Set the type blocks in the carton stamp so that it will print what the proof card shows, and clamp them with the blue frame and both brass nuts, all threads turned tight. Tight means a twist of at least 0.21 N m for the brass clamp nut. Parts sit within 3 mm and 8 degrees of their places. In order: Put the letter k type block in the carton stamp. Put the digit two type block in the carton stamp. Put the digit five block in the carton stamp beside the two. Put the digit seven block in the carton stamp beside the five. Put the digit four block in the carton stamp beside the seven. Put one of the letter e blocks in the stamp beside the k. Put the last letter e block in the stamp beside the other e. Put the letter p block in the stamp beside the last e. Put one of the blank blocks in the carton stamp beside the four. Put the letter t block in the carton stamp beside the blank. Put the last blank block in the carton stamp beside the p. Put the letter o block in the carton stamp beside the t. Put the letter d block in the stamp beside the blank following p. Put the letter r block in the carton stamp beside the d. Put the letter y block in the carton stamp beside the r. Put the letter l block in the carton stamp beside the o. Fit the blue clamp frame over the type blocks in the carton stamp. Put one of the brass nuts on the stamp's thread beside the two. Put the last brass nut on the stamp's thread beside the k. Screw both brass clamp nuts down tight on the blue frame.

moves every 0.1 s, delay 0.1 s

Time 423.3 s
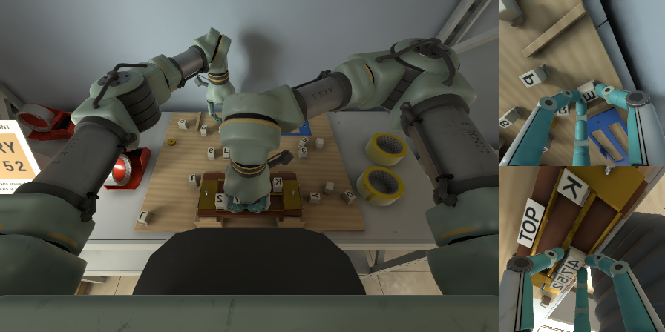C554 R498606302496600498501498400029t500461647i512507647m488507647e565544327 L478621392499600500505500600018t500532646i508494647m492494647e444557329 E500554

R500490499
R502481501500499500500
R508473509500493500500
R516473520500484500500
R526483534500471499500
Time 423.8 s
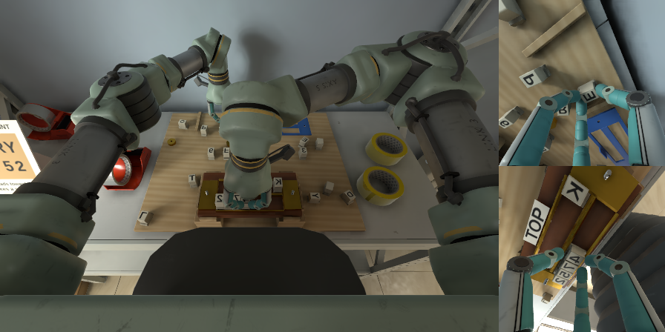C554 R499601303496600498503498400029t500461647i512507647m488507647e567541327 L478621392499600500505500600018t500532646i508494647m492495647e445557329 E500554

R534495544501460499500
R537505548501454499500
R536508547501451500500 L500497498
R533509543501450500500 L500490498
R531508541501449500500 L500482496
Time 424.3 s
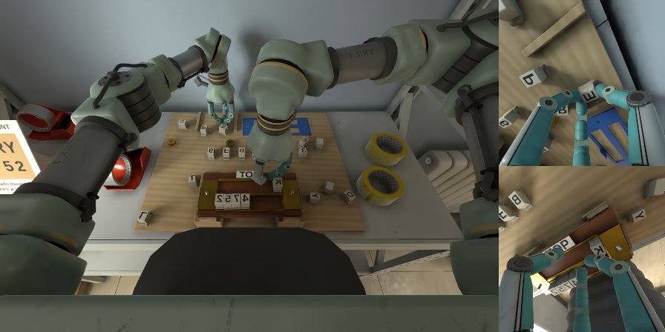C554 R511599320498600497553499415029t500461647i512507647m488507647e582533322 L478621392499600500505500600018t500532646i508495647m492495647e444557329 E500554

R530508539502449500500 L503472488
R529507538502449500500 L508467478
R529508538502450500500 L515468462e474490499
R529508538502450500500 L521473448499499500500
R530508539502450500500 L525479438
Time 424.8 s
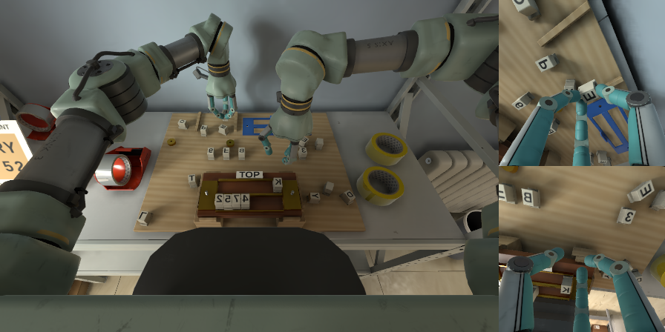C554 R524603336500600497596500471029t500461647i512507647m488507647e591531318 L480611386499600501505499600018t500532646i508495647m492495647e438552329 E500554

R531508541501449500500 L527481435
R533509544501449500500 L528483434499499499500
R535510546501450500500 L528484434
R535511546502455501500 L528484434499499500500
R533512544501461501500 L528484435499499500500e510502502
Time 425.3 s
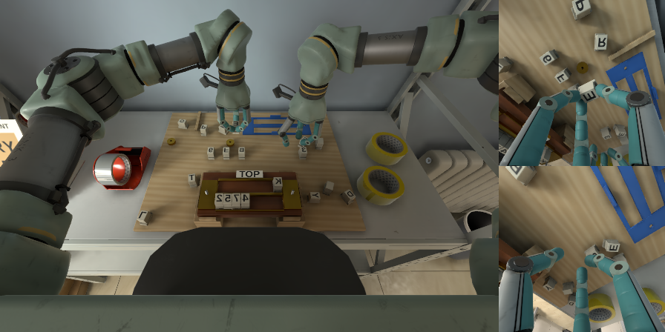C554 R538607354501600499591500542029t500461647i512507647m488507647e594530316 L491603360500600501503499600018t500532646i508495647m492495647e429551328 E500554

R527514535501472500500 L528484435
R519514524501482500500 L529484434499499500500
R510510513 L528484434499499500500
R504504505 L527484435
L525488440
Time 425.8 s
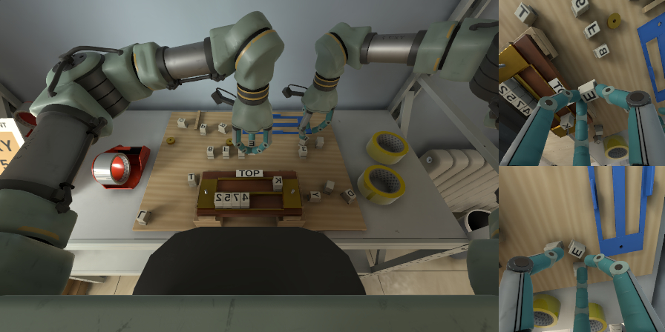C554 R549611368500600499568501573029t500461647i512507647m488507647e594534317 L503596333500600500502500600018t500532646i508495647m492495647e434549329 E500554

L522493447
L517501460e525512500
L511507472
L505508485
L501506493
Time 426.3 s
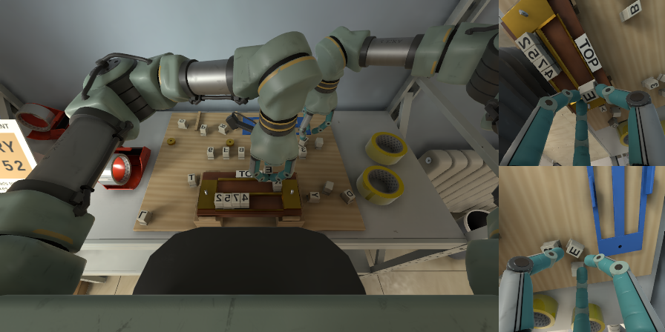C554 R549613369500600500568500574029t500461647i512507647m488507647e593535317 L511596314499600500502500600018t500532646i508495647m492495647e446553329 E500554

hold
hold
hold
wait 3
R498498498 L498499500
L498499500500499500500
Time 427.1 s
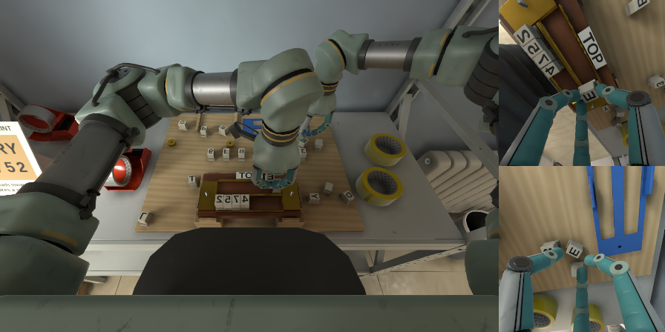C554 R549614369500600500568500574029t500461647i512507647m488507647e594536317 L512598312499600500502500600018t500532646i508495647m492495647e447556329 E500554

hold
hold
R499498499
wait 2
R499506499 L499505500499501499500
R499513500 L498511501497501498500
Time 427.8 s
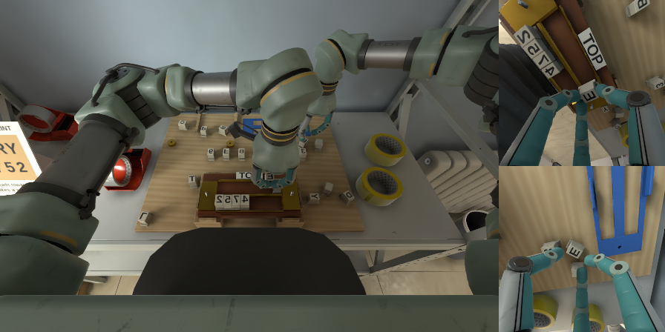C554 R549614369500600500568500574029t500461647i512507647m488507647e594536317 L512598312499600500501500600018t500532646i508495647m492495647e447556329 E500554

R499520499 L498516501
R499520499 L499516500
R499515498 L500513499500500499500
L500510499
L500506499
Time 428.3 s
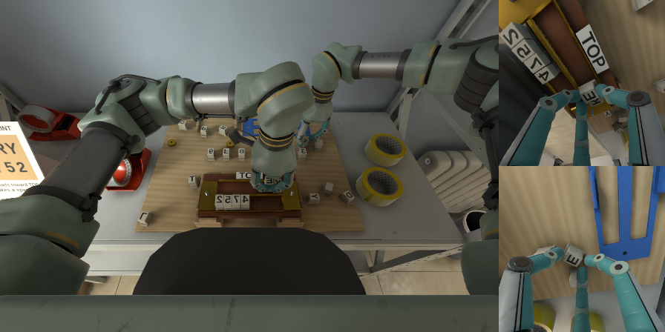C554 R549621369500600500568500573029t500461647i512507647m488507647e593540318 L512604313501600497502503600018t500532646i508495647m492495647e445561328 E500554

L500504499
R499498499
hold
hold
hold
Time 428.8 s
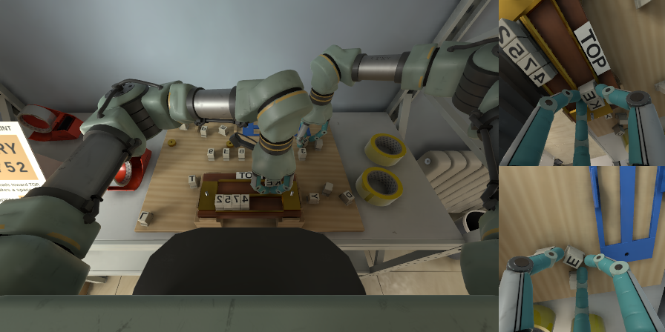C554 R549622369500600500568500574029t500461647i512507647m488507647e593540318 L512606313501600497502503600018t500532646i508495647m492495647e445563328 E500554

Lt500510500i503498500m497498500
Lt500514500i504497500m496497500
Lt500518499i506497500m494497500
L499499499t500506500i503498501
Lt500496500i500501500m499500500
Lt500492501m501501500
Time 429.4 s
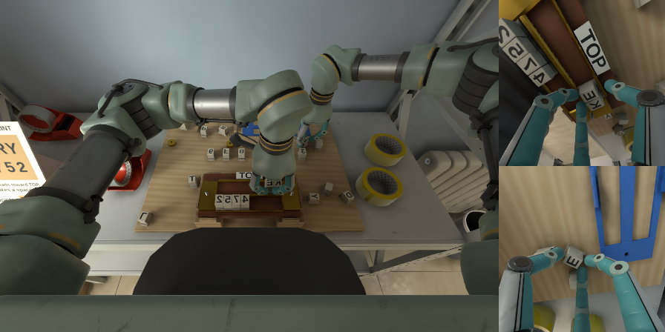C554 R549622369500600500568500574029t500461647i512507647m488507647e593540318 L512606313501600497502503600036t500548646i512492647m487492647e445563328 E500554

Lt500494501
hold
Lt500499500
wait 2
Rt500507500i497498500m503498500
hold
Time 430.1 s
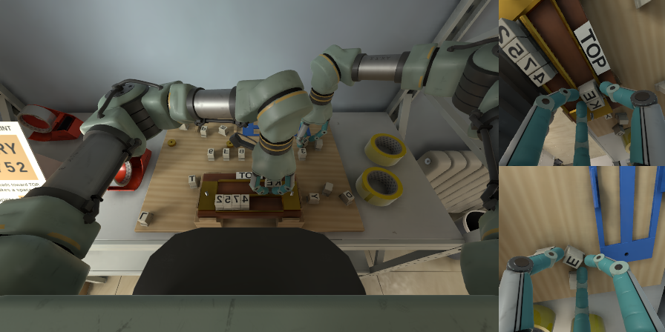C554 R549622369500600500568500574028t500461647i512507647m488507647e593540318 L512606313501600497502503600028t500539647i511493647m488493647e445563328 E500554

hold
Rt500504500
Rt500505499i497498499m502498499
Rt500507498i496498498m503497498
Rt500508498i496497498m504497498
Rt500508497i496496497m505496497
